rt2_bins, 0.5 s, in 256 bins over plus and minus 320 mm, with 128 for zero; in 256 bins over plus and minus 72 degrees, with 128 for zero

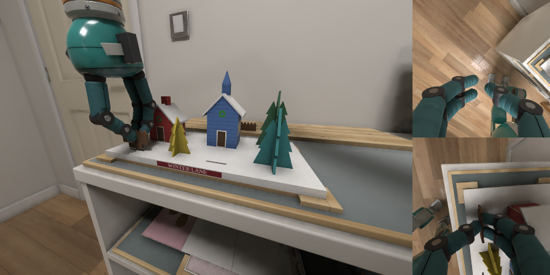R 433 50 58, 14 -9 -99, 83 -53 16, 0, tips 0 -7 144, 12 7 146, -12 7 146. L 421 313 211, 0 0 -100, 12 -99 0, 9, tips 0 14 146, 12 -12 146, -12 -13 147. Base. Head -13 17. Camera 182 -20 119, 93 -21 -29, -22 -98 0

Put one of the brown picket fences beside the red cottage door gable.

0 128 128 124 128 128 128 255 128 127 128 128 128 128 128 128 128 128 128 128 128 128 128 237 128 128 128 128 128 128 128 128 128 128 128 128 128 128
